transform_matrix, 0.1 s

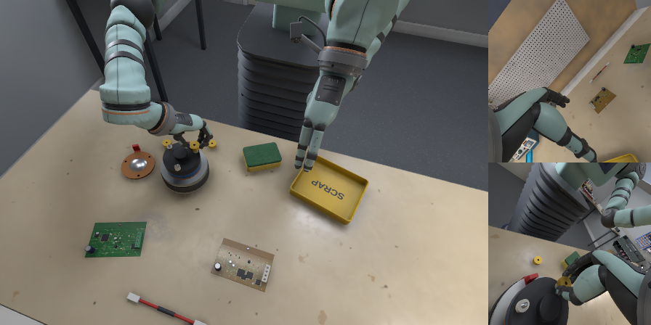R 515 -124 863, 0 0 -100, -69 72 1, 16, tips 15 25 104, 18 53 105, 3 53 104. L 548 120 1011, 0 0 -100, -100 0 0, 81, tips 13 10 103, 18 -89 104, 3 -90 105. Base. Camera 851 103 1353, -54 -17 -82, -32 95 2
right matrix: -0.721 -0.693 -0.003 0.515 -0.693 0.721 0.004 -0.124 -0.001 0.005 -1.000 0.863; gripper: 0.016; thumb: 0.015 0.025 0.104; index: 0.018 0.053 0.105; middle: 0.003 0.053 0.104
left matrix: 0.001 -1.000 -0.003 0.548 -1.000 -0.001 0.001 0.120 -0.001 0.003 -1.000 1.011; gripper: 0.081; thumb: 0.013 0.010 0.103; index: 0.018 -0.089 0.104; middle: 0.003 -0.090 0.105
base: 0.000 0.000 0.000

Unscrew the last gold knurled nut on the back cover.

right matrix: -0.780 -0.626 0.000 0.514 -0.626 0.780 0.002 -0.124 -0.002 0.002 -1.000 0.863; gripper: 0.004; thumb: 0.016 0.024 0.104; index: 0.018 0.054 0.106
left matrix: 0.001 -1.000 -0.003 0.547 -1.000 -0.001 0.001 0.120 -0.001 0.003 -1.000 1.011
